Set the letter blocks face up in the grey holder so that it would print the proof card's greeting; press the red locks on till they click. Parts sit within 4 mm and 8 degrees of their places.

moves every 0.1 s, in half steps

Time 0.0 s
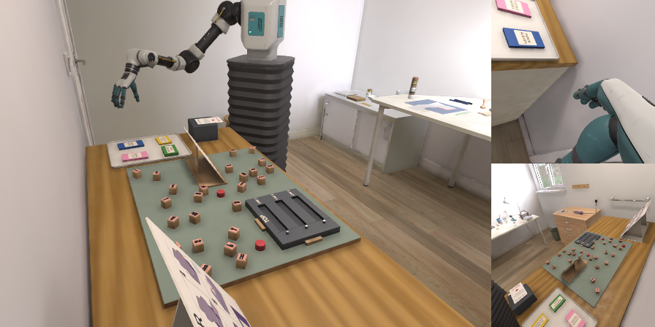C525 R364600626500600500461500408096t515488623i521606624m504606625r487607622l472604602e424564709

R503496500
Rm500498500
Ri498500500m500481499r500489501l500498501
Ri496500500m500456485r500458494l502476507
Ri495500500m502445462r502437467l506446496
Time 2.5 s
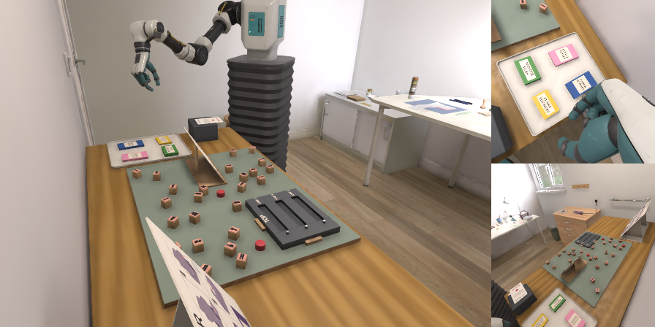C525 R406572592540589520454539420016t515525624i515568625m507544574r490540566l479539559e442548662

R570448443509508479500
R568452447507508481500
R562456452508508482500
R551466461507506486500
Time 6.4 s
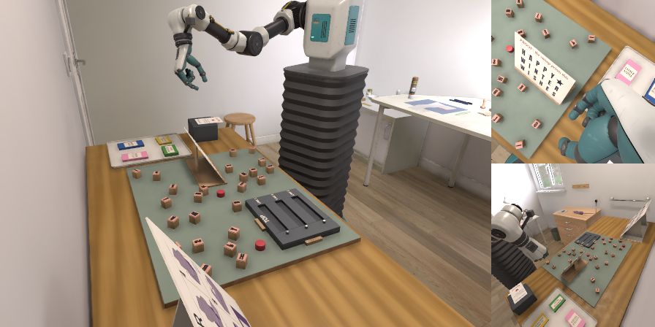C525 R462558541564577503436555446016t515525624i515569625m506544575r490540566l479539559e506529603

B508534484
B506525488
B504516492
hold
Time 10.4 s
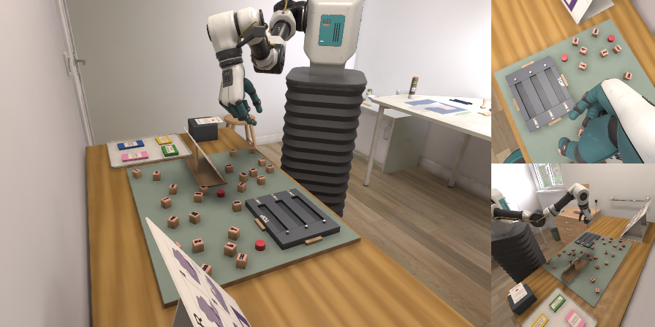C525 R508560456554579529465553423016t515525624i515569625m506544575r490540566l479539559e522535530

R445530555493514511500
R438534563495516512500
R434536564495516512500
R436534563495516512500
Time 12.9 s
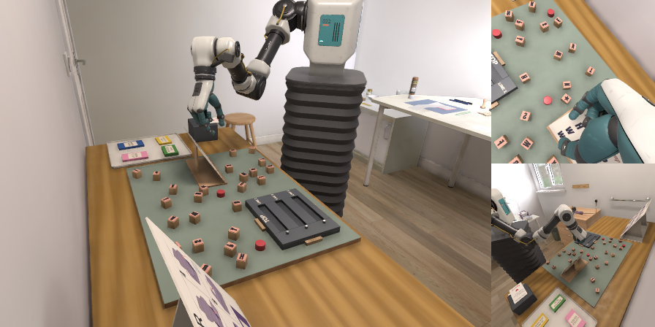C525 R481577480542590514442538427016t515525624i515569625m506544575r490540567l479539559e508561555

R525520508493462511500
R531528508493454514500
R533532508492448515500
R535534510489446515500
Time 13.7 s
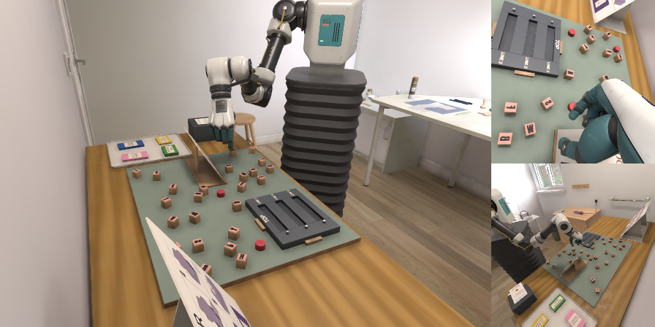C525 R493593484510598518505518402016t515525624i515569625m506544575r490540567l479539559e515571564

R532542512485446507500
R532544512482444507500
R532546512483444504500
R529542512483450502500
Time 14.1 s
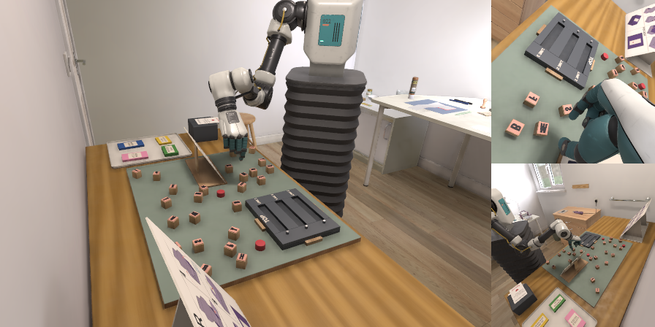C525 R498601485501599510538509408016t515525624i515569625m506544575r490540567l479539559e517575571

R523536512484456500500
R519530510489464499500
R516524507492472499500
R511514504494482500500
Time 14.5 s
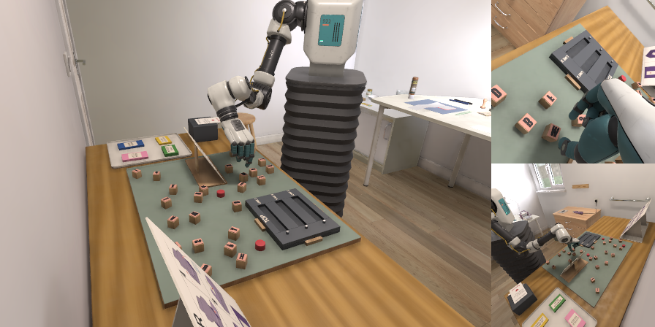C525 R502608487500600502561502420016t515525624i515569625m506544575r490540567l479539559e516576574

R508506503497490500500
R505502503497494500500
R504498502
R501496502500500500500
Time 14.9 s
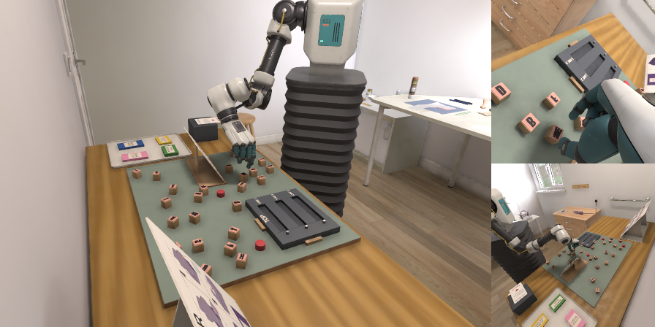C525 R502610487500600500565500424016t515525624i515569625m506544575r490540567l479539559e516576575

hold
hold
R503516503
R502534506
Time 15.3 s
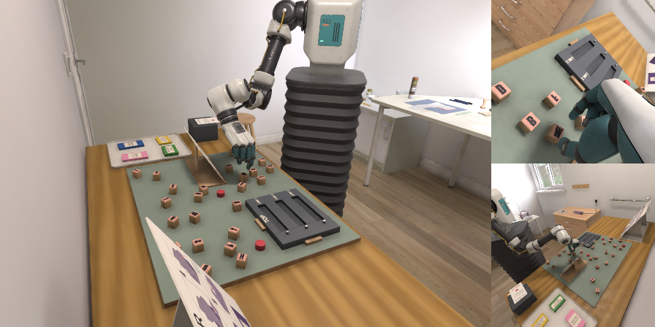C525 R502612487500600500565500424016t515525624i515569625m506544575r490540567l479539559e516576575

R502542506
R501536502t500504500i500495500
R503524500
R503514500t500504500i500495500
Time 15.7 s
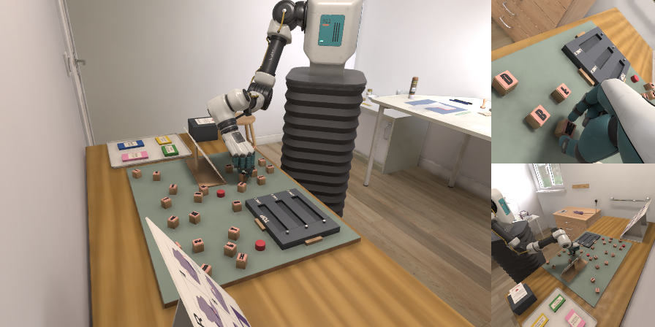C525 R502619488500600500565500424011t515528624i515565626m506544575r490540567l479539559e517577576

R503504500t500503500i500494500
Rt500499500i500499499
Rt501504499i501493498m500500499r500500499
R501496502t501510497i502489496m500500497r500500497l500500498
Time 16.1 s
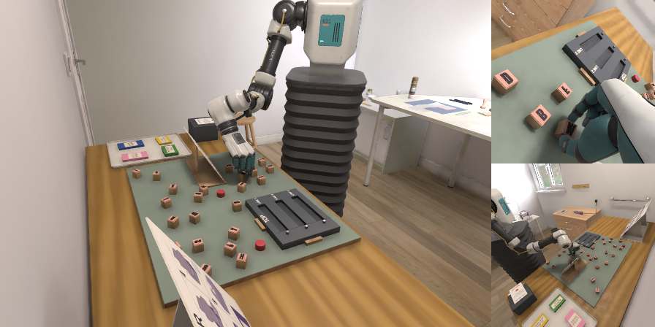C525 R502620487500600500565500424011t515528624i515563625m506544575r490540566l479539559e517577576

R501488502t501515496i502487496l501500497
R501478502t501514496m500500497r500500497
R503464500m500500497r500500497l501501497
R503452500500502500500m500500497r500500497
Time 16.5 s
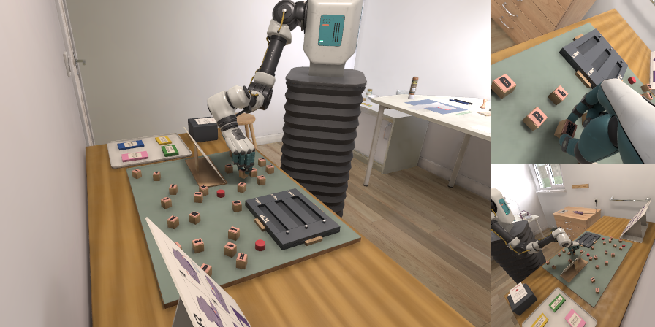C525 R502615487500600500564500424009t515529624i515562625m506544570r490540562l479540555e517577576

R502452499500510500500m500500497r500500497l500500498
R499458496500518500500i502487496m500500497r500500497l500500498
R496470493500528500500
R494478487500538500500m500500497r500501497l500501498
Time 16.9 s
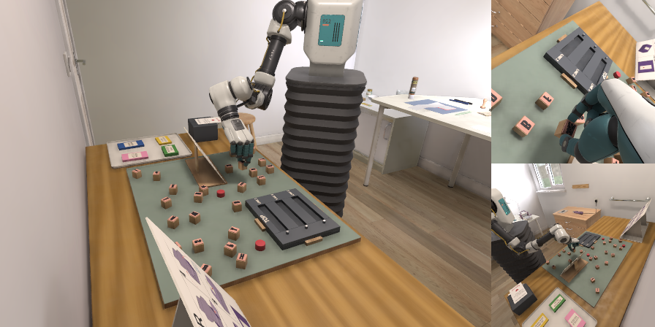C525 R502608487500600500555500417009t515529624i516562625m507544567r490540559l479540553e517577576

R491486484500550500500
R492488481500556500500m500500497l500501498
R492492481501558502500
R492494481500558503500m500501498r500501499l500501499
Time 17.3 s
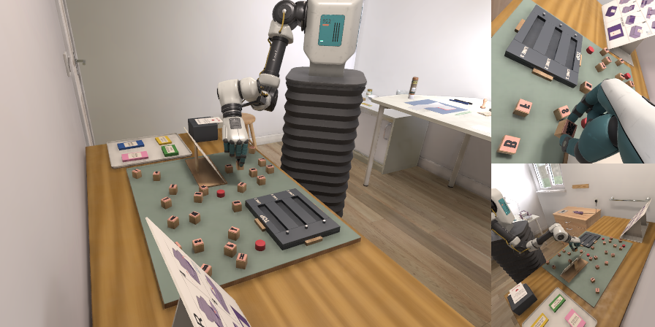C525 R499606482500600501516501401009t515530624i515562625m507544564r490541557l478541551e523579575

R490494482498558501500
R490494482498558501500
R489496481501558502500r499502499
R490496479501558502500
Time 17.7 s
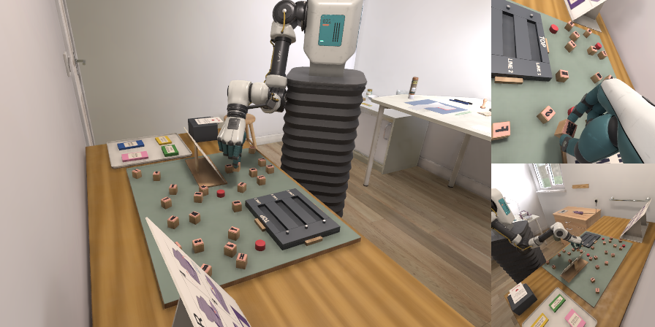C525 R496606478500600500475501403009t515530624i515562625m507545563r490542556l478542551e532579572

R490496479500558500500
R489496481498560501500
R490498482500560503500
R492498481500558503500
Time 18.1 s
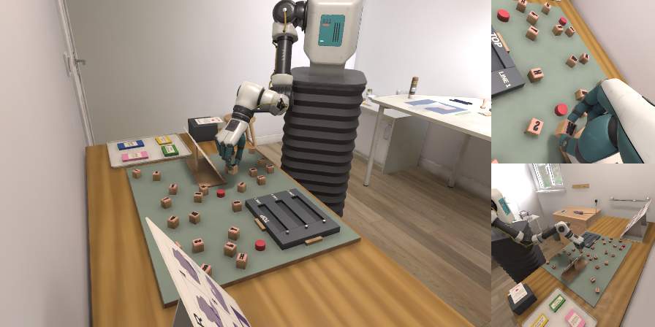C525 R494606474500600500437500422009t515530624i515562625m507545563r490543556l478542551e538577566

R492500481500558500500
R489500481500558500500
R489500481500560500500
R490500482501558502500
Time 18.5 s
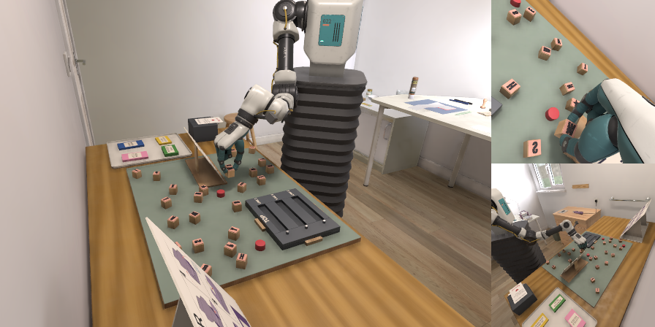C525 R491607470500600500411500454009t515530624i515562625m507545563r490543556l478542551e541572557

R491500484498554501500
R493500485498548501500
R494500490500538500500
R495498491500528500500
